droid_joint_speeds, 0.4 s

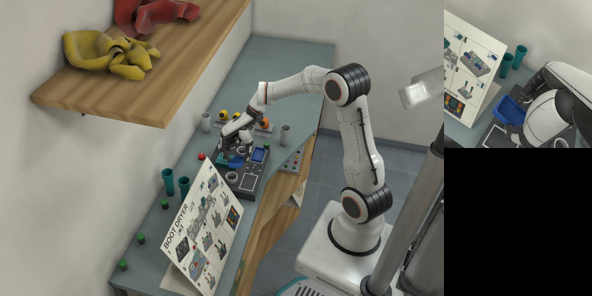R joints 25 21 108 26 57 -84, 574 -100 198, -24 18 -95, 91 38 -15, 27, tips 21 34 176, 22 100 178, 9 64 89, -15 61 79, -31 60 72. Torso joints 584. Base. Camera -11 868 1283, 42 -61 -67, -84 -55 -2

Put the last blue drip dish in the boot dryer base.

[0.07, -0.13, 0.69, 1.30, -0.85, -1.33, 0.91, 0.000, 0.000, 0.000, 0.000, 0.000, 0.000, 0.000, 0.000, 0.000, 0.000, 0.000, 0.000, 0.000, 0.000, 0.000, 0.000, 0.000, 0.000, 0.000]
